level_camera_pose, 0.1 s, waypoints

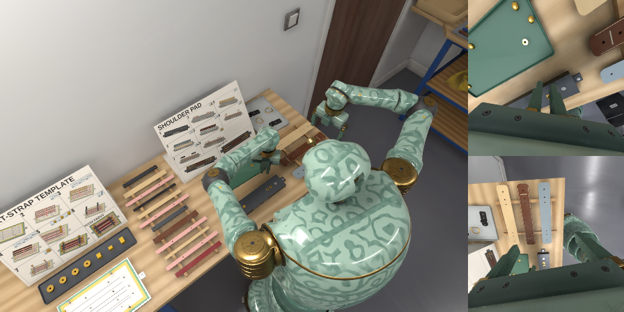R 341 1032 795, 0 100 0, 74 0 -67, 110. L 102 1204 715, -2 99 -12, 99 0 -14, 14. Base. Camera 1277, -2 84 55, 100 3 0
R585758449500600500574500433110 L525801429498599488599500486014 B500500500

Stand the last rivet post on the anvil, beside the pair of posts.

L521801435498600491599501485014
